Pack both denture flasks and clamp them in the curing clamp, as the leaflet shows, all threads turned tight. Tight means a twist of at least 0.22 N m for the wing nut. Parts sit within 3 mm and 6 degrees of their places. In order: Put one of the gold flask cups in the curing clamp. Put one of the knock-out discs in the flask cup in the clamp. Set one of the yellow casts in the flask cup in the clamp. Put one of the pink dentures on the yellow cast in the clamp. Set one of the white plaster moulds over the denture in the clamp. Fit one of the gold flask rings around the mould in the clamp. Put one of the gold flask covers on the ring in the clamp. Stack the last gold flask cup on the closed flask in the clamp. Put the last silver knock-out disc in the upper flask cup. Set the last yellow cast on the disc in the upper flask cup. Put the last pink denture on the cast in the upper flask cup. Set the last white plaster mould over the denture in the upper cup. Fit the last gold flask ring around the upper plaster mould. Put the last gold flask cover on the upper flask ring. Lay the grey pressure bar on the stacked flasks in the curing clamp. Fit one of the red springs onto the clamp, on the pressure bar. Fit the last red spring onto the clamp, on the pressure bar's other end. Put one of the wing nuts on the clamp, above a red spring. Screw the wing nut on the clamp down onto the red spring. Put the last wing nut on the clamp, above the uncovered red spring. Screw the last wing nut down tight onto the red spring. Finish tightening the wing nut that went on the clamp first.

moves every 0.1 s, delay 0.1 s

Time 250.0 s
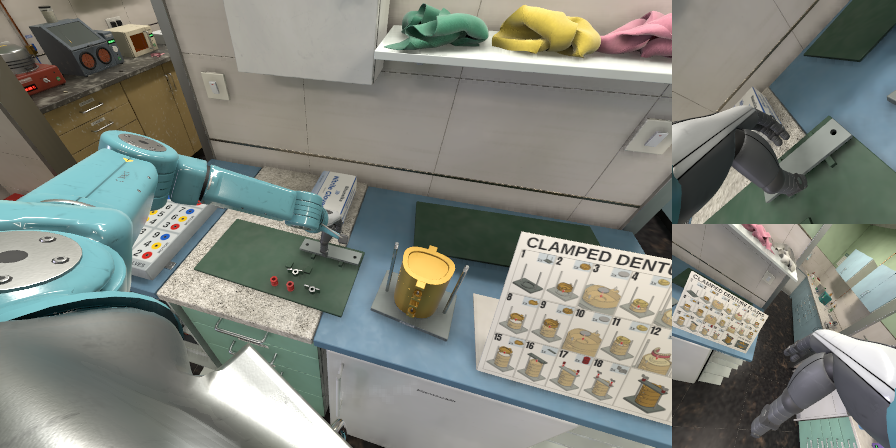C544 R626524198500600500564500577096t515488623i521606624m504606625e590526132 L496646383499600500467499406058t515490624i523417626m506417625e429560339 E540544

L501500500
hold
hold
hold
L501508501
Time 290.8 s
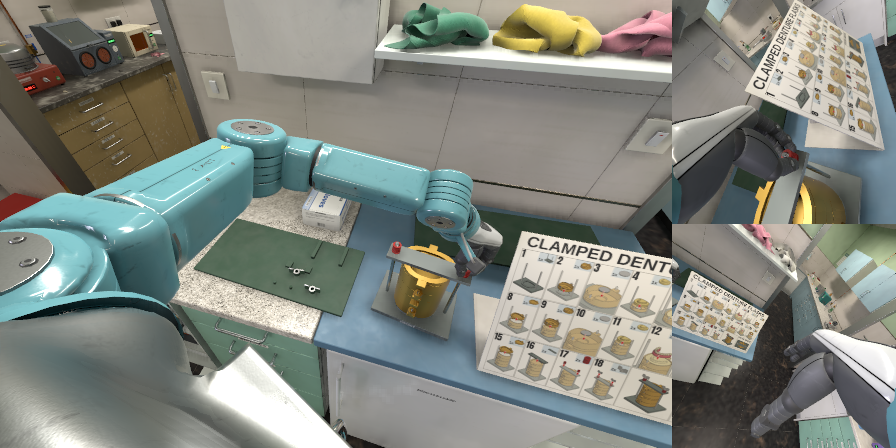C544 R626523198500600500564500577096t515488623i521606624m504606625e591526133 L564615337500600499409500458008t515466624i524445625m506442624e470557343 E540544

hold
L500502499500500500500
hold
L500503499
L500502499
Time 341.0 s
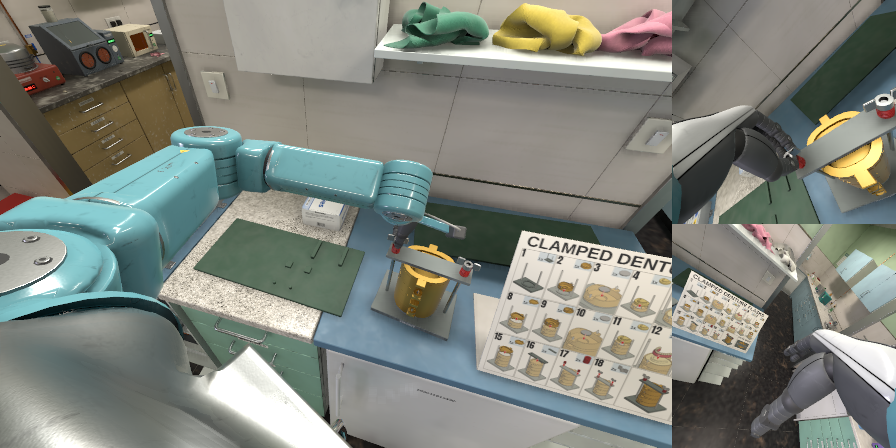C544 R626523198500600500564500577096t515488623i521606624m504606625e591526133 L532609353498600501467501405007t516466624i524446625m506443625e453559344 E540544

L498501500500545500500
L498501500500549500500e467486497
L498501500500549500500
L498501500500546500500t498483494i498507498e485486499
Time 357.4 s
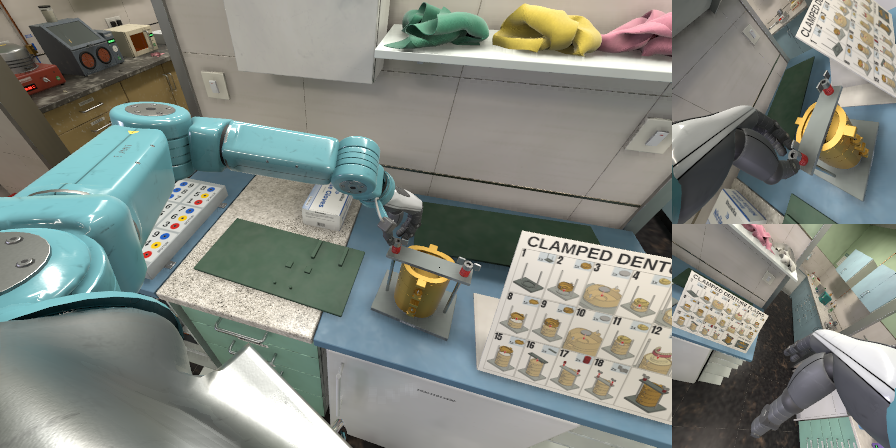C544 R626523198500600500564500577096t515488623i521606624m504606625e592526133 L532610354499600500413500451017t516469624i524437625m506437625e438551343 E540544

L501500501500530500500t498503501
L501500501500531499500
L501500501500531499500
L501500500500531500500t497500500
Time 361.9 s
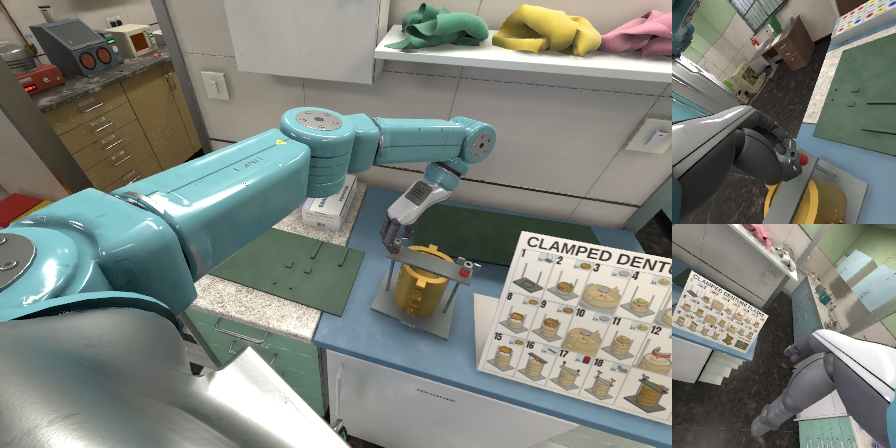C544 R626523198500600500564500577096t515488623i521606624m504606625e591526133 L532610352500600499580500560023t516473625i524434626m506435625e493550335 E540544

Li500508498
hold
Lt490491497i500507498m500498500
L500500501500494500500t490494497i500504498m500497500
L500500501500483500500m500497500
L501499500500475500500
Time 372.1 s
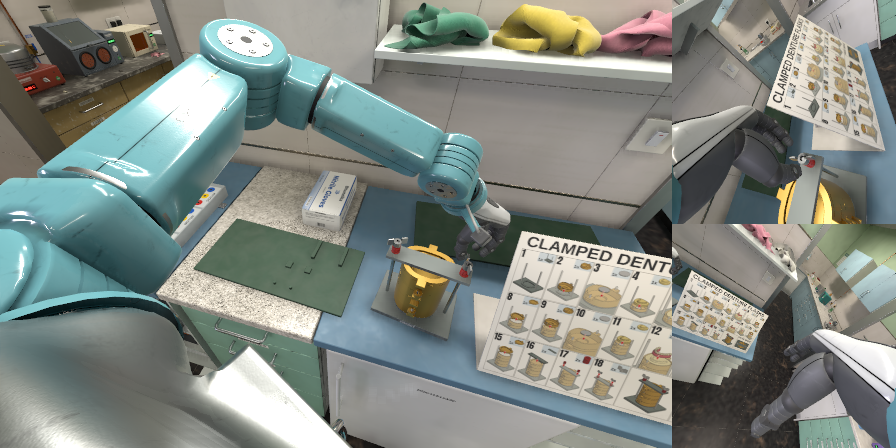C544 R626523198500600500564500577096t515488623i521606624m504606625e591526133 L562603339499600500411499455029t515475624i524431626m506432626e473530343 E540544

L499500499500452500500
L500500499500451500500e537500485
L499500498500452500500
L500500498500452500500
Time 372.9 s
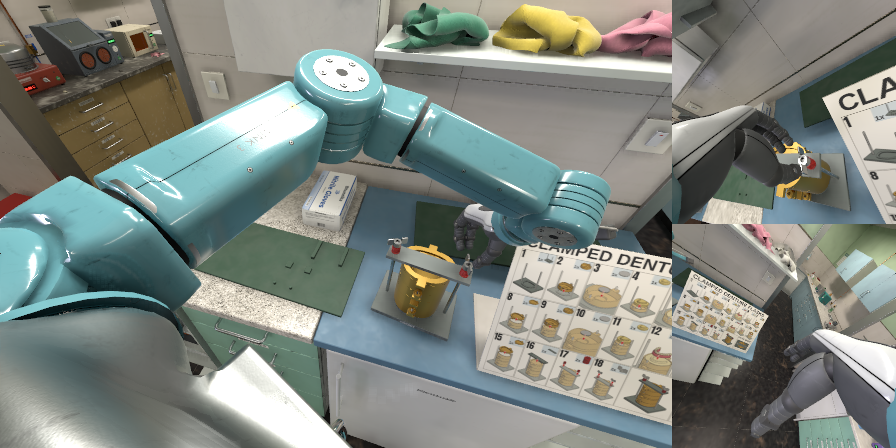C544 R626523198500600500564500577096t515488623i521606624m504606625e591526133 L562603337500600500527500404029t515475624i524431626m506432626e501535330 E540544

L500500499500469500500
L500500499500478500500
L500500499500489500500
hold
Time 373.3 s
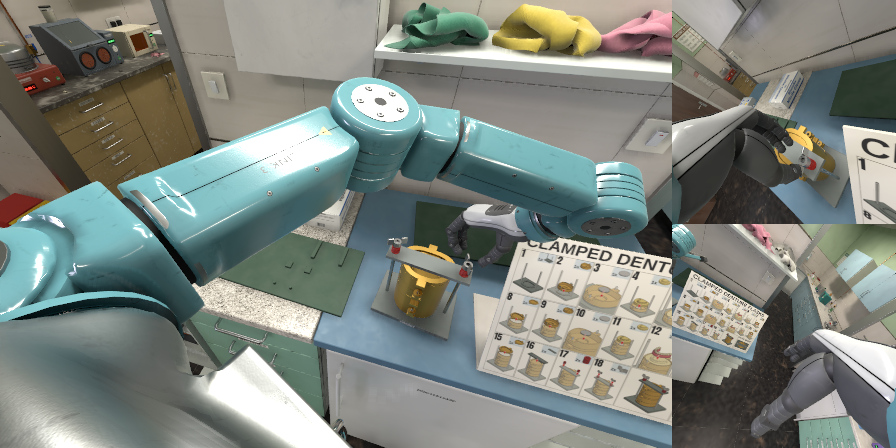C544 R626523198500600500564500577096t515488623i521606624m504606625e591526133 L562603337500600500568500426029t515475624i524431626m506432626e509539323 E540544

hold
hold
hold
L497489500500509500500
L494478499500518500500
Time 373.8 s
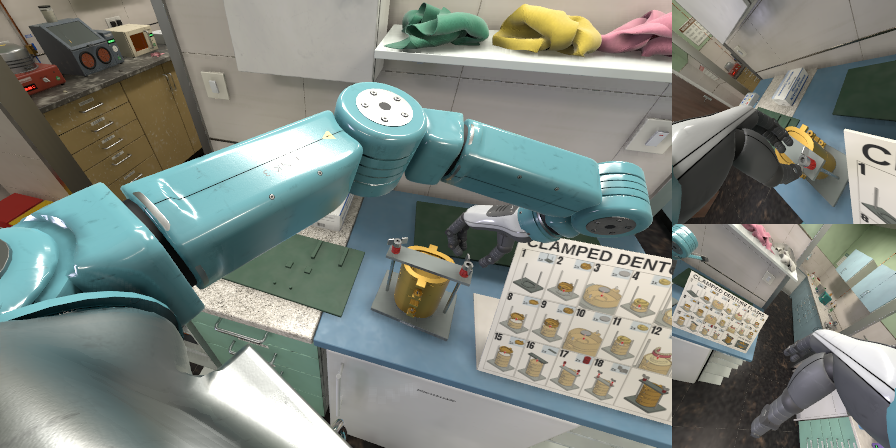C544 R626523198500600500564500577096t515488623i521606624m504606625e591526133 L562603337500600500570500428029t515475624i524431626m506432626e510540322 E540544

L491471498500525500500
L490471498500529500500e475471517
L491471498500529500500
L492473498500526500500
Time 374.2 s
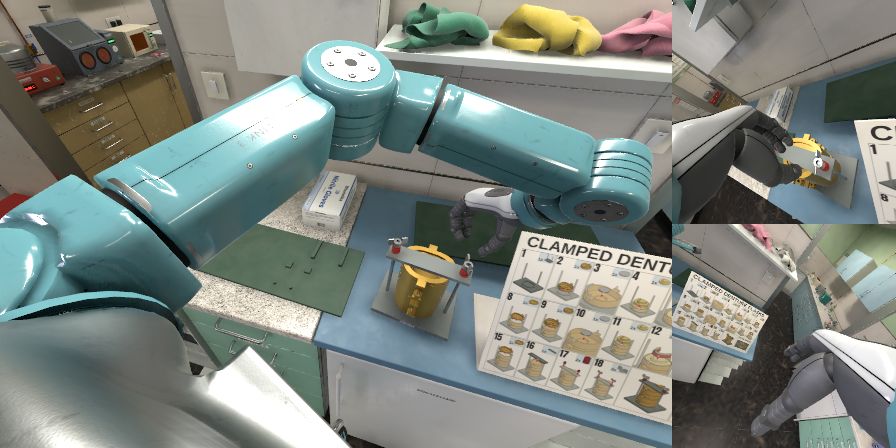C544 R626523198500600500564500577096t515488623i521606624m504606625e591526133 L559592336500600501542500409029t515475624i524431626m506432626e501530329 E540544

L494478498500519500500
L495484499500513501500
hold
L500498500499502500500
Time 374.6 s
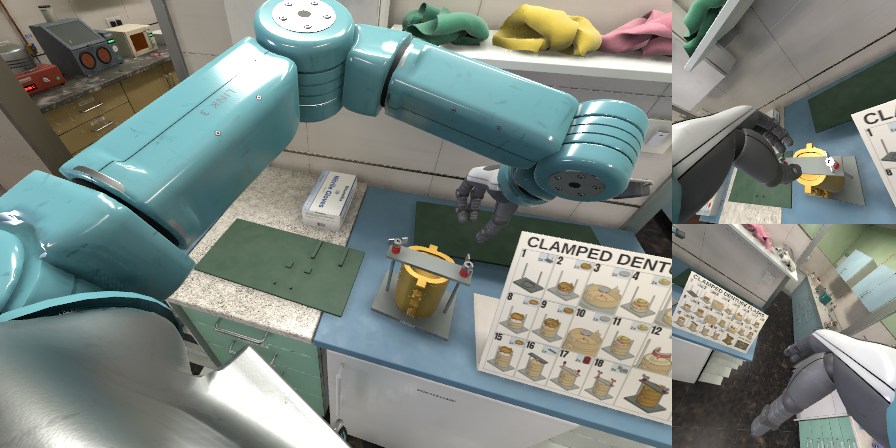C544 R626523198500600500564500577096t515488623i521606624m504606625e591526133 L556583335500600501513501401029t515475624i524431626m506432626e492522334 E540544

hold
hold
B501500499
B506504489
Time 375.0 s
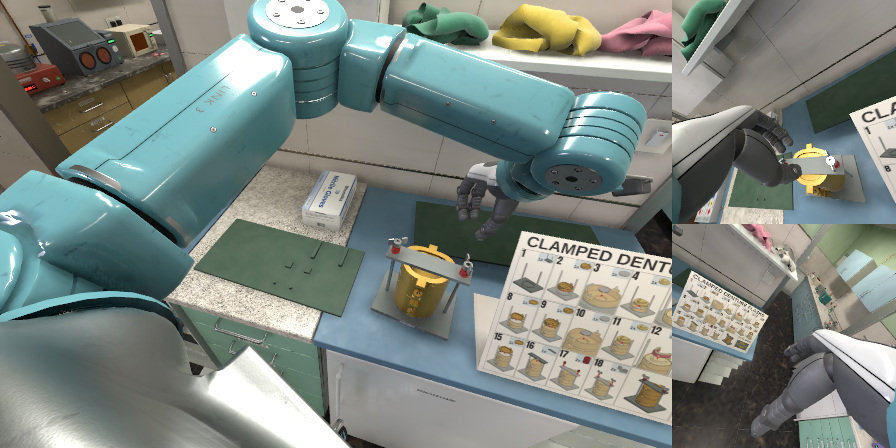C544 R626523198500600500564500577096t515488623i521606624m504606625e591526133 L556582335500600500511500401029t515475624i524431626m506432626e491522334 E540544

B515509472
B525514455
B531517445
B531518445
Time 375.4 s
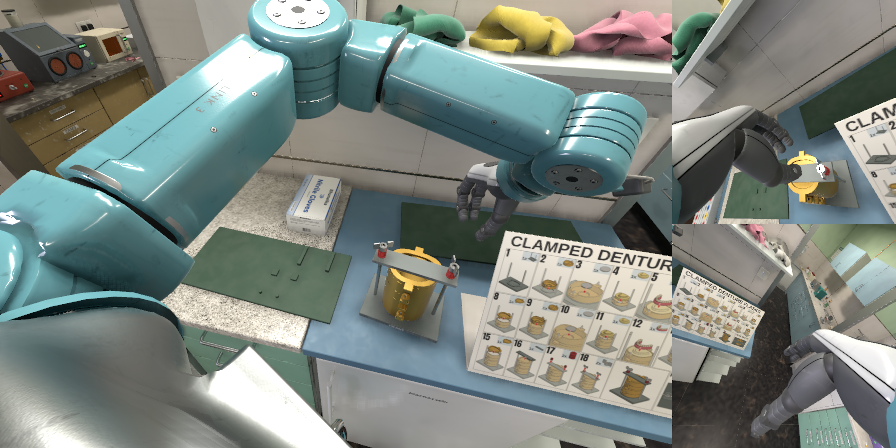C544 R626523198500600500564500577096t515488623i521606624m504606625e592526133 L556582335500600500511500401029t515475624i524431626m506432626e491522335 E540544

B525515454
B516509470
hold
hold
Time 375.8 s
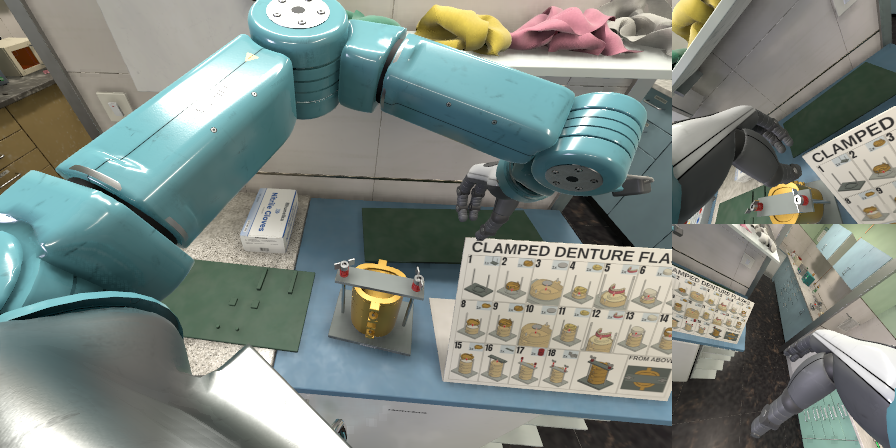C545 R626523198500600500564500577096t515488623i521606624m504606625e591526132 L556582335500600500512500401029t515475624i524431626m506432626e491522333 E540544

hold
hold
hold
hold
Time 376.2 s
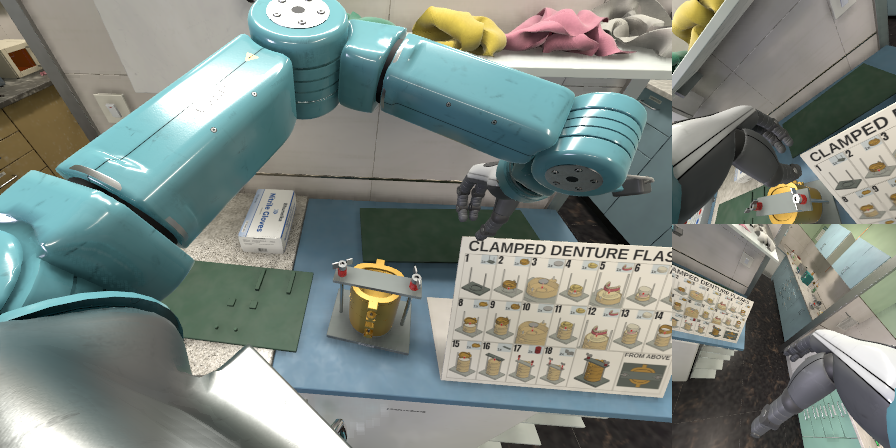C544 R626523198500600500564500577096t515488623i521606624m504606625e591526133 L556582335500600500512500401029t515475624i524431626m506432626e491522334 E540544

hold
hold
hold
hold
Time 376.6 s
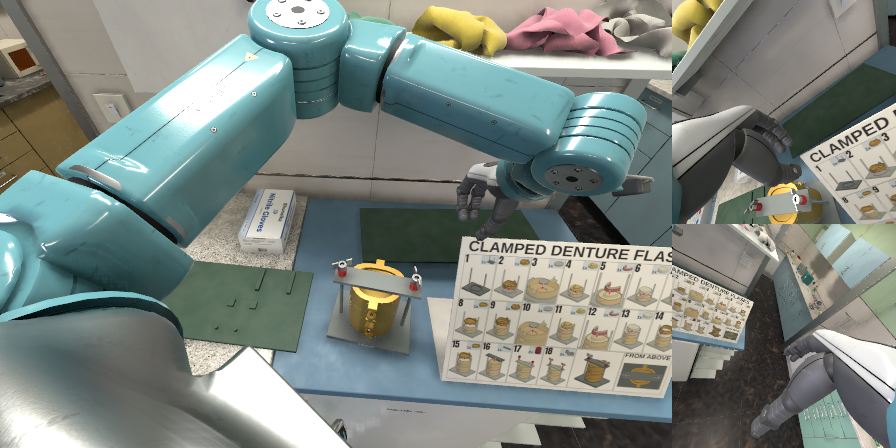C544 R626523198500600500564500577096t515488623i521606624m504606625e591526133 L556582335500600500512500401029t515475624i524431626m506432626e491522334 E540544

L494501499500508500500t500499500i500501500m500501500
L488501497500517500500t501494499i499503499m500503499
L484502496500525500500t500497500i500503500m500503500
L483503496500529500500t500495499i500503499m500503499
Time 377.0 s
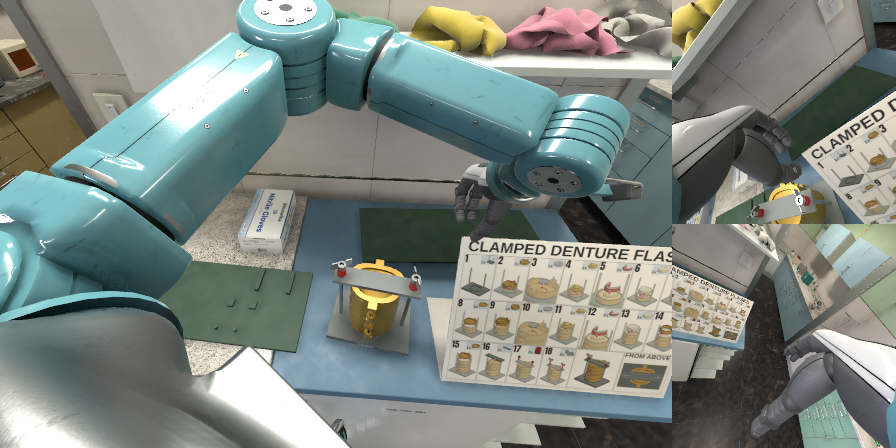C544 R626523198500600500564500577096t515488623i521606624m504606625e591526133 L554582335500600500500500400026t515474624i524433625m506433625e486522336 E540544

L484504497500530500500t501491498i500505499m500505498
L485505497500530500500t500499500i500501500m500501500e461501511
L486506496499530500500t500503501i500499501m500498501e463502508
L487506496499530500500
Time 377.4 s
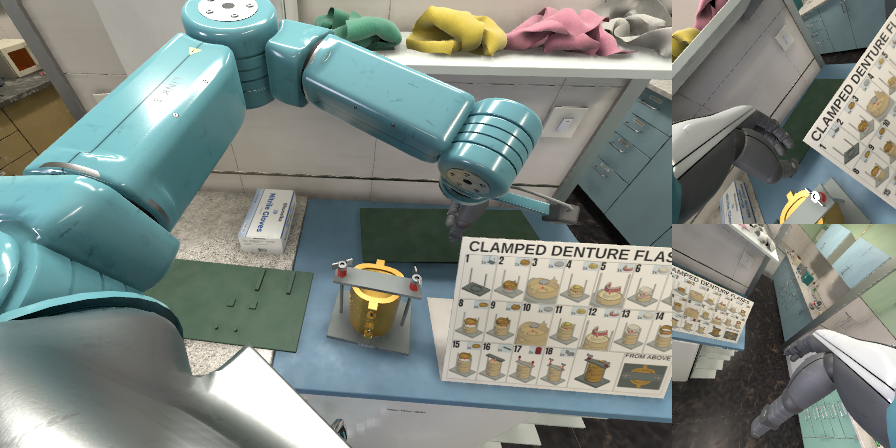C544 R626523198500600500564500577096t515488623i521606624m504606625e591526133 L547584333500600500458500409015t516466623i524437625m506437624e471522342 E540544

L488508498500530500500
L489510498500530500500
L490511498500530500500
L492512498500531500500
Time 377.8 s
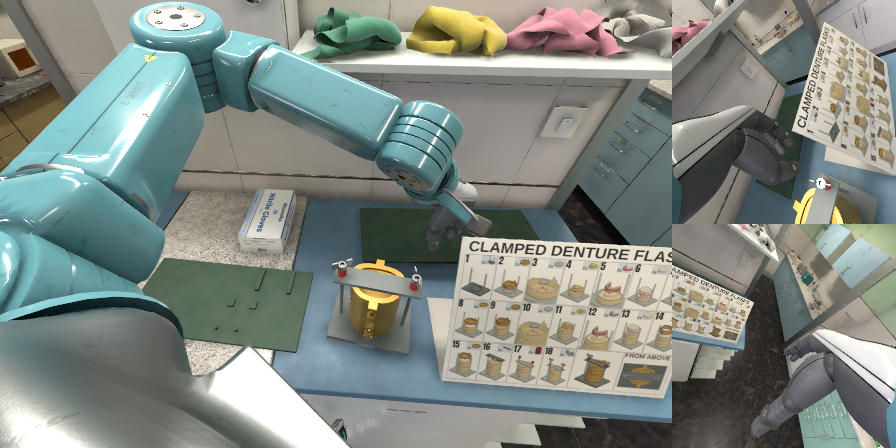C544 R626523198500600500564500577096t515488623i521606624m504606625e591526133 L542587332500600500427500432021t515471624i524435626m506434625e456526344 E540544

L493513498500531500500e479506499
L494515499500530500500
L496515500500530500500
L497516500500530500500
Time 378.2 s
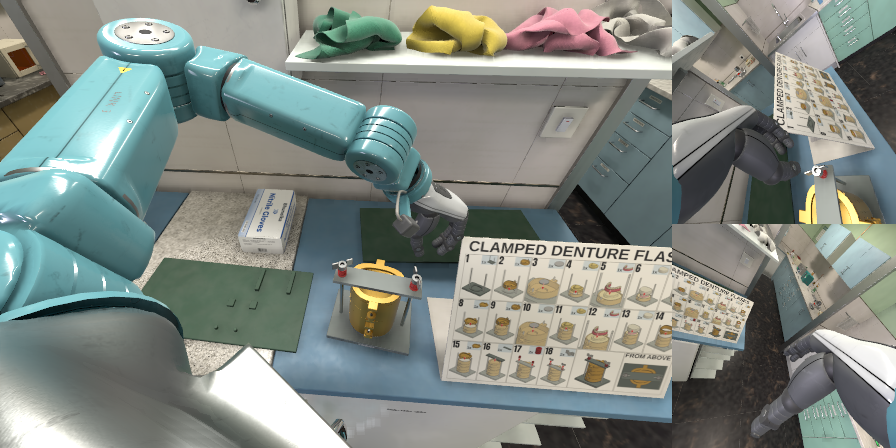C544 R626523198500600500564500577096t515488623i521606624m504606625e591526133 L539593331500600500403500476022t515471624i524435626m506434625e446529344 E540544

L498516500500528500500
L499516500500525500500
L499514500500518500500
L500511500500511500500
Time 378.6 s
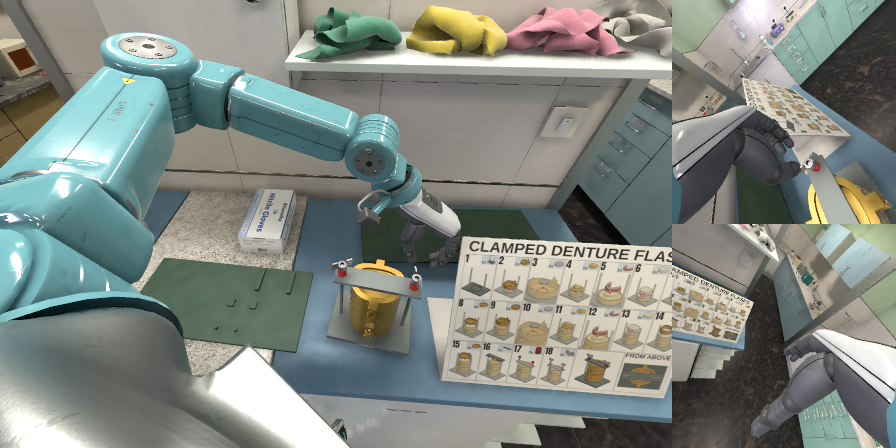C544 R626523198500600500564500577096t515488623i521606624m504606625e591526133 L538600331500600500401500516022t515471624i524435626m506434625e445533345 E540544

L500506499500505500500
L500502499500502500500
hold
hold
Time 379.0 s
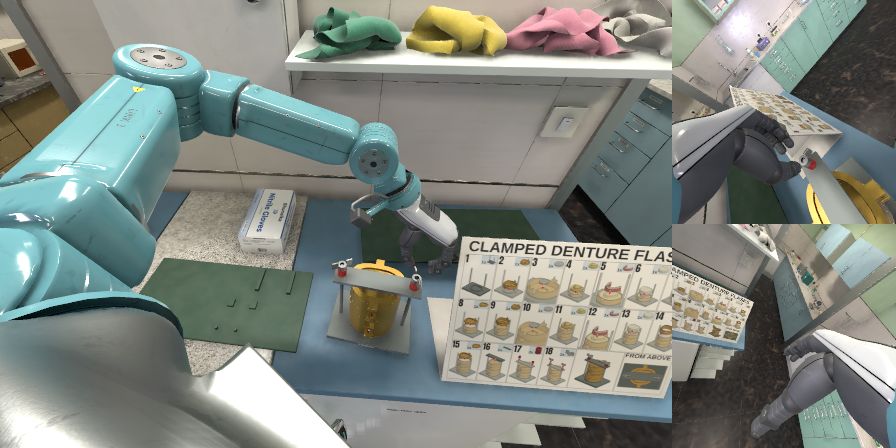C544 R626523198500600500564500577096t515488623i521606624m504606625e591526133 L538603331500600500403500526022t515471624i524435626m506434625e446535345 E540544

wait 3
L500502500500502500500
L500504500500505500500
L500507500500505500500
L500509500500503500500
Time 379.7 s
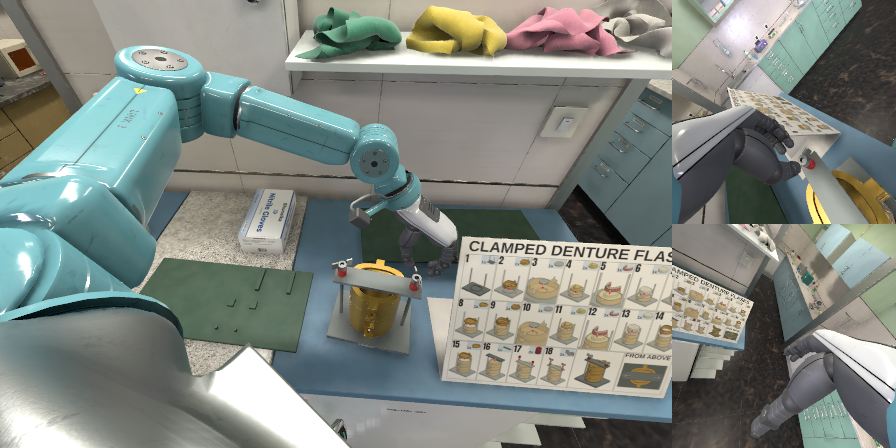C544 R626523198500600500564500577096t515488623i521606624m504606625e591526133 L538603331500600500404500529022t515471624i524435626m506434625e447536345 E540544

L500511499500502500500
L500511499501502500500e503501501
Re500500500 L500510500500503500500
L500508500500505500500
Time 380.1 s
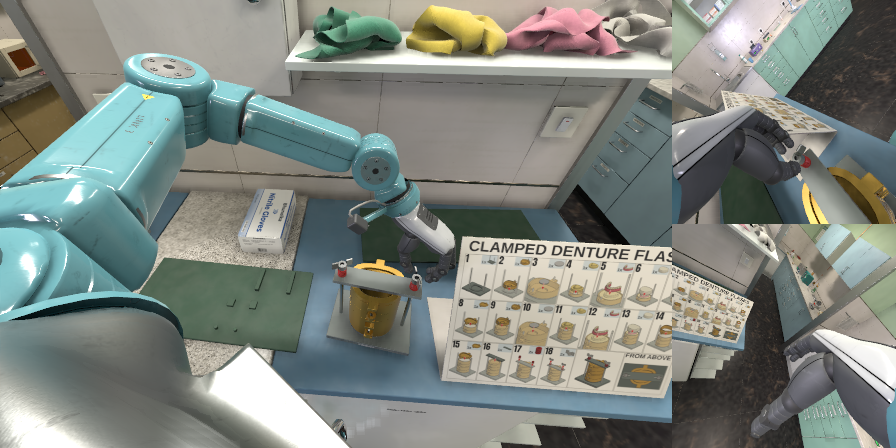C544 R626523198500600500564500577096t515488623i521606624m504606625e592526133 L538607331500600500406500533022t515471624i524435626m506434625e448537345 E540544

L500504500500510500500
L500502499500516500500
L501500500500523500500
L501500500500528500500
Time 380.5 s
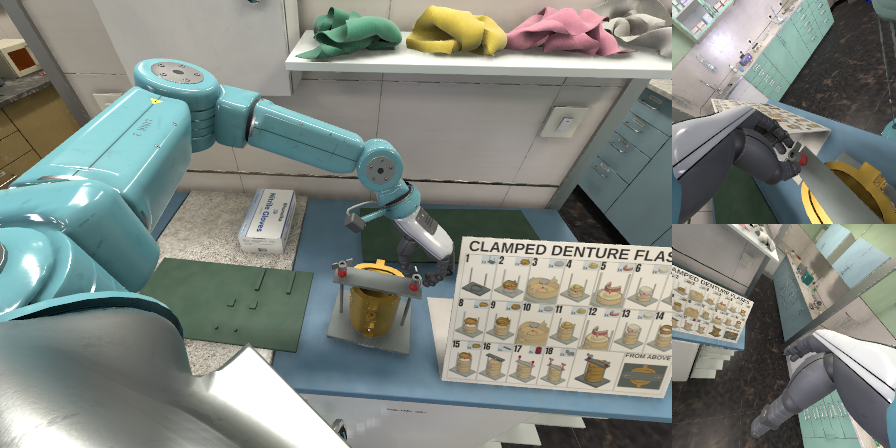C544 R626523198500600500564500577096t515488623i521606624m504606625e591526133 L538610331500600500410500543022t515471624i524435626m506434625e450540346 E540544

L501500499500531500500
L501500499500531500500
L500500499500531500500e527505499
L500501499500531500500t499500500
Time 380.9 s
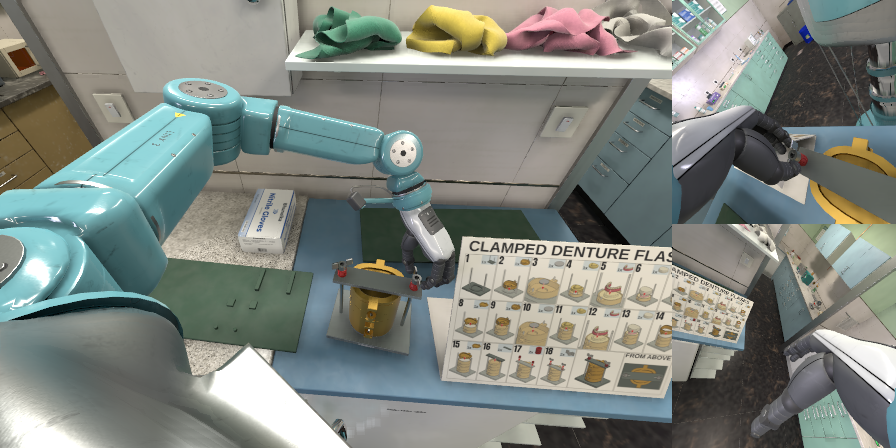C544 R626523198500600500564500577096t515488623i521606624m504606625e591526133 L538610330500600500439500579023t516472624i524435626m506434625e457545346 E540544

L500501499501531500500t497499500
L499501498501532500500
L499501498500532500500t494498499i501502499
L499501499500530500500t493497499e528499493
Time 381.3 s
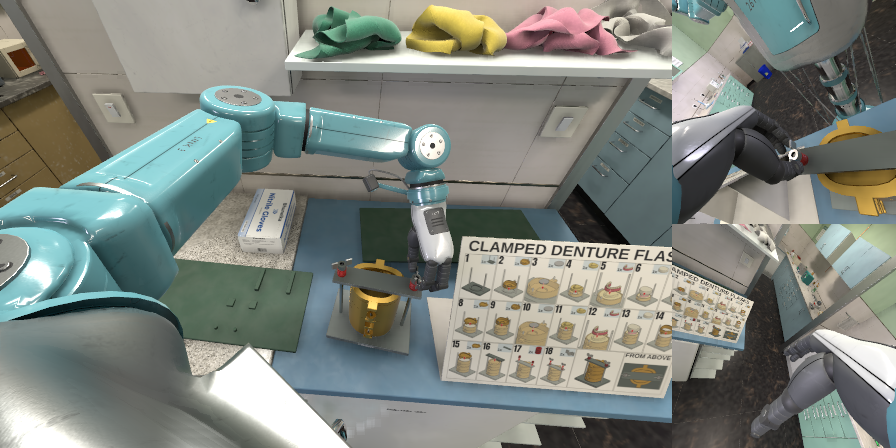C544 R626523198500600500564500577096t515488623i521606624m504606625e591526133 L538609330500600500479500598025t519473625i523434626m506434625e469547344 E540544

L499501499500523500500
L499500499501516500500t492497499
L498500500500512501500t491496499
L500500500500498500500t490496499i502503500
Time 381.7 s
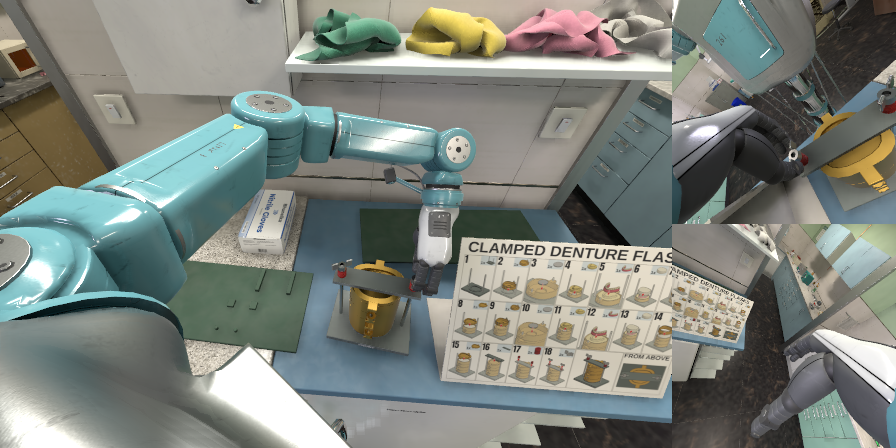C544 R626524198500600500564500577096t515488623i521606624m504606625e591526133 L538610329501600500512500599025t519474625i523434625m506434625e478548342 E540544

L500500500
Lt490496498
Li501503499
Lt491495498
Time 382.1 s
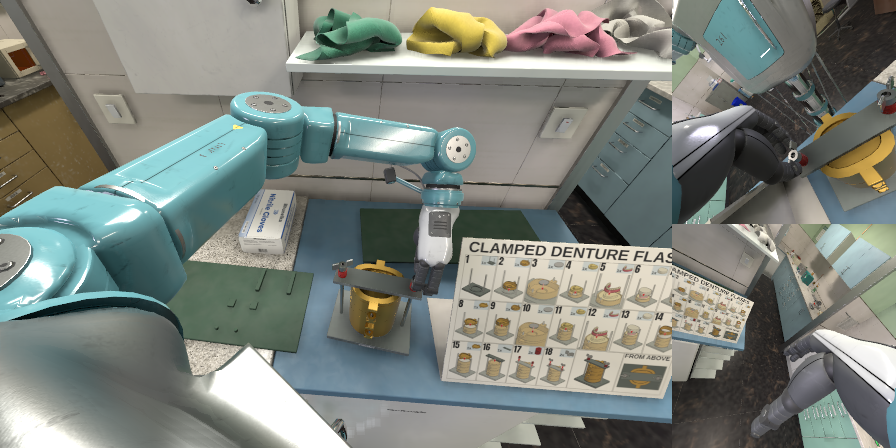C544 R626524198500600500564500577096t515488623i521606624m504606625e591526133 L538610329501600500510500600024t516473625i524434626m506434625e477548342 E540544

L500500500500499500500t491498498i501500499m500497500
L500500501500490500500t490498498i501499499
L500500501500481500500t490499499
L500499501500474500500i500498500e476496506
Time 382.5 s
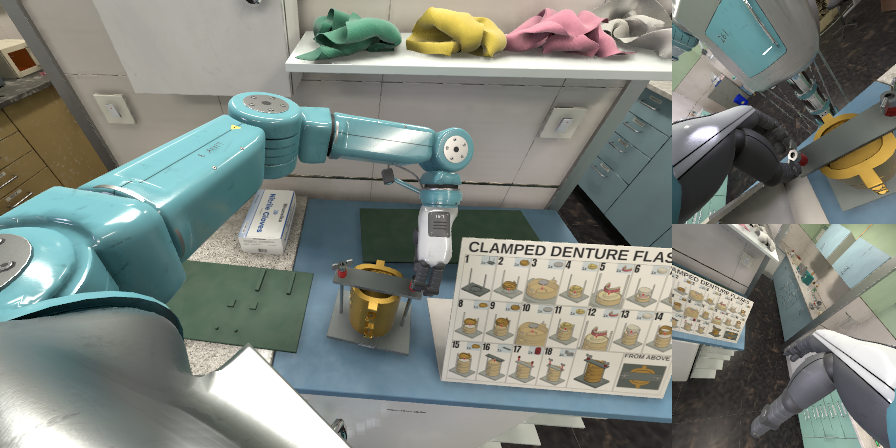C544 R626524198500600500564500577096t515488623i521606624m504606625e591526133 L538610330500600500503500600025t515473624i524434625m506432625e475548343 E540544

L501498501500471500500t494500499
L501496501500473500500t497500500
L500495501500476499500t500501500i499499501
L500492501500481499500t504501501
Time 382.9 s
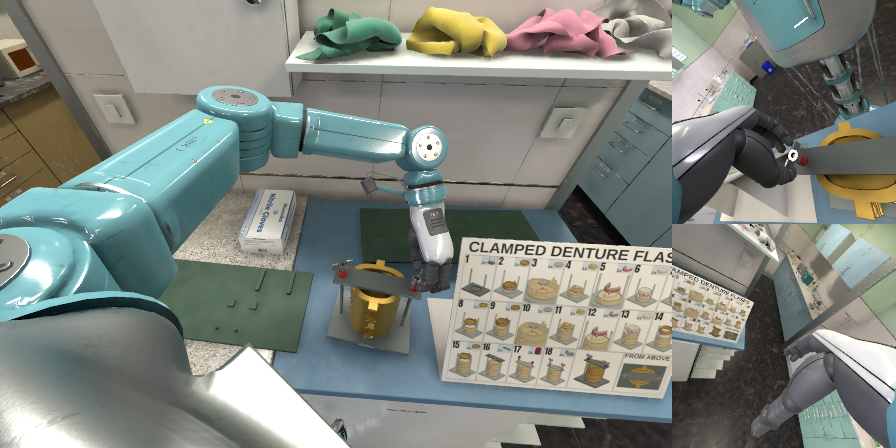C544 R626524198500600500564500577096t515488623i521606624m504606625e591526133 L538610330500600500465500594026t508473623i525432625m506431625e465547345 E540544

L499492500499487500500t506502501
L500494500499493500500t506501501
hold
hold
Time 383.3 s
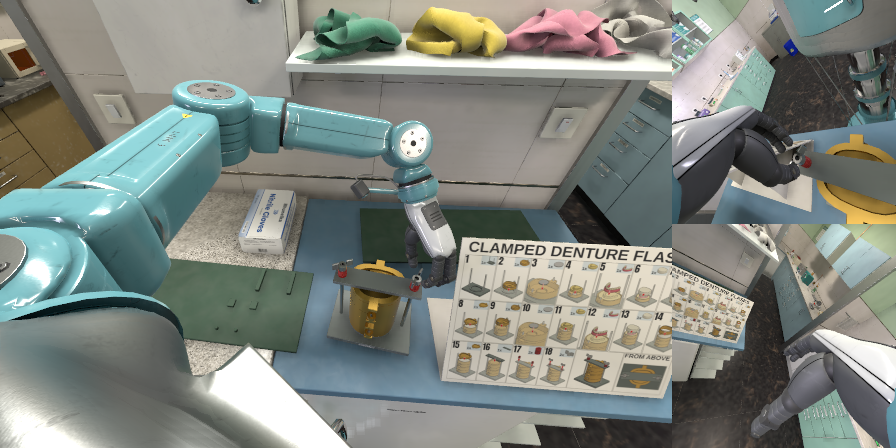C544 R626524198500600500564500577096t515488623i521606624m504606625e591526133 L538607330501600500446500584028t513475624i524431626m506431625e459545346 E540544

hold
L498486500500498500500t501502500i500498500m500498500e497489501
L495472501500496500500t501508500i500493500m500493500
L483465503501492500500t500513500i500487500m500487500
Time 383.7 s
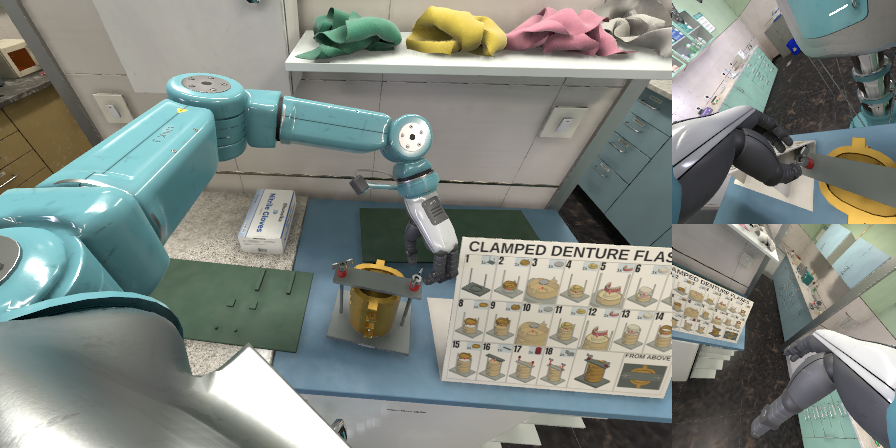C544 R626523198500600500564500577096t515488623i521606624m504606625e591526133 L538602330501600500444500583030t515476625i524430626m506430625e458543346 E540544

L470468505500489500500t500517500i500484500m500484500
L458479507500486500500t500515500i500486500m500486500
L451491509500485501500
L449500509499484501500e442499484
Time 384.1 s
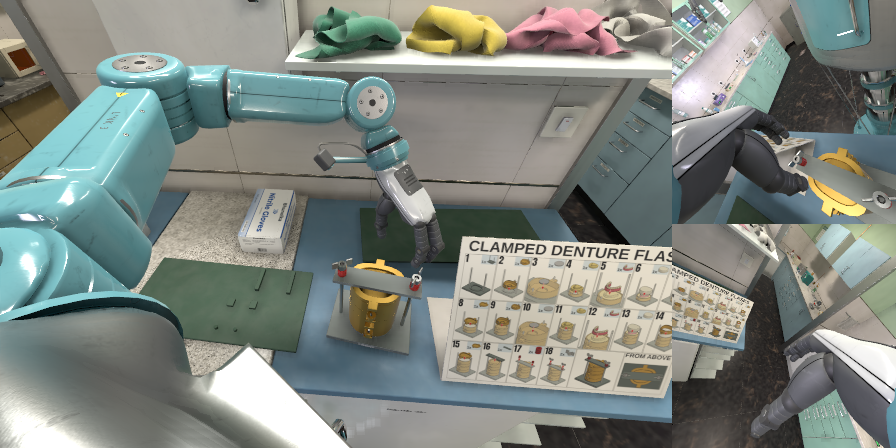C544 R626523198500600500564500577096t515488623i521606624m504606625e591526133 L527591332501600501433500574063t515492625i524414626m507414625e442537345 E540544

L449505509499484501500
L449506508500483500500
L449507509500483500500
L449507509500484501500
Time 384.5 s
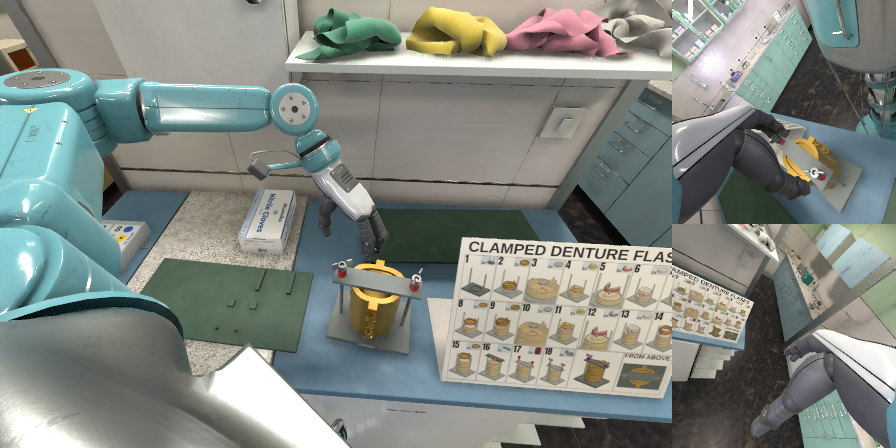C544 R626524198500600500564500577096t515488623i521606624m504606625e591526133 L502593336501600501415500553071t515496625i524411626m507411625e418539336 E540544

L449507509500484501500
L449507509500484501500
L450507509499485501500
L453507508499488501500
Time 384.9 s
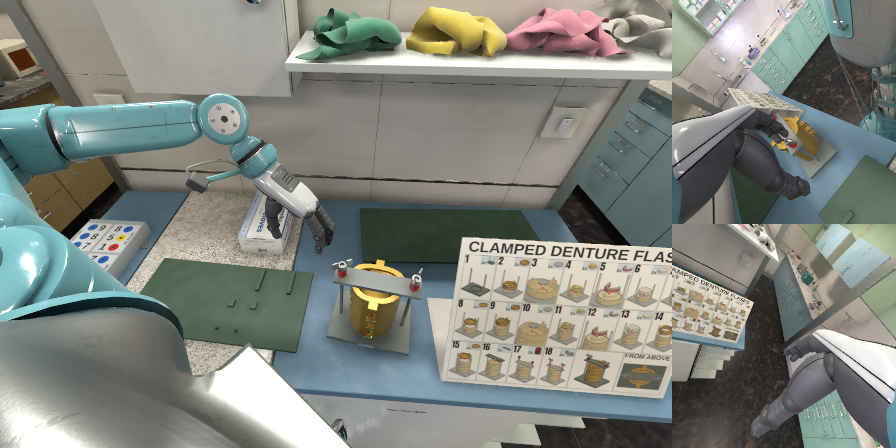C544 R626524198500600500564500577096t515488623i521606624m504606625e591526133 L481596340500600501405500531071t515496625i524411626m507411625e398542320 E540544

L459506507500490500500
L472507505500493500500e488505477
L484507503
L493504502500499501500
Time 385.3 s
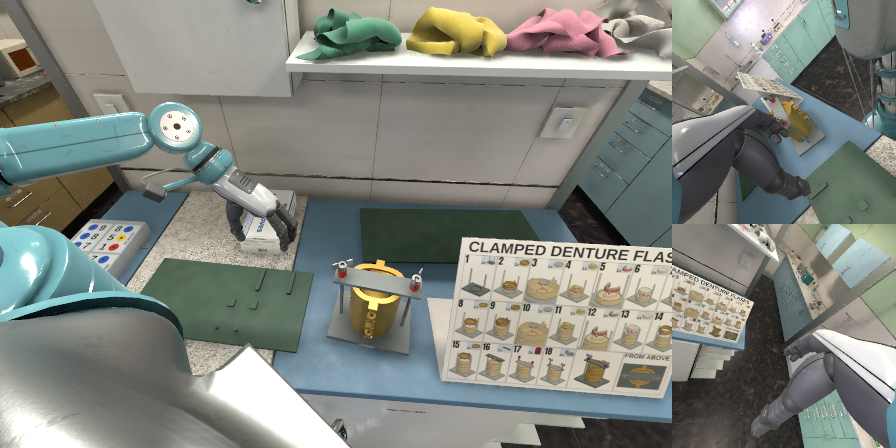C544 R626524198500600500564500577096t515488623i521606624m504606625e591526133 L467599343500600500402500519071t515496625i524411626m507411625e389544306 E540544

L498502501
hold
hold
hold
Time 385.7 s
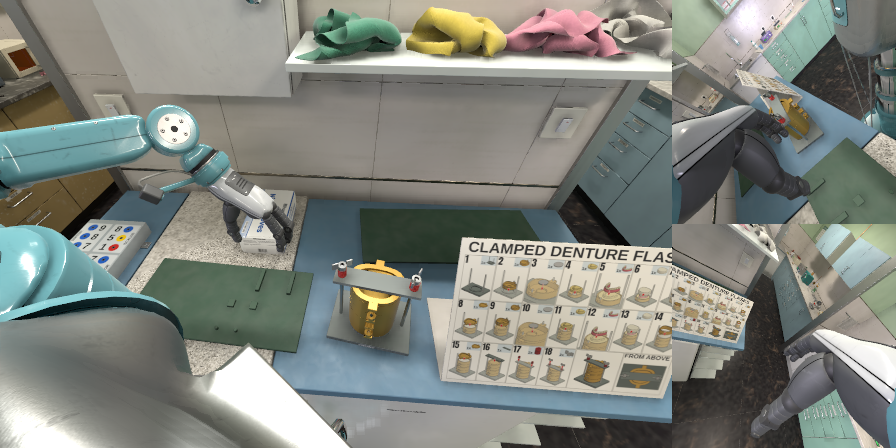C544 R626524198500600500564500577096t515488623i521606624m504606625e591526133 L465600343500600500402500518071t515496625i524411626m507411625e388544305 E540544

hold
hold
hold
hold
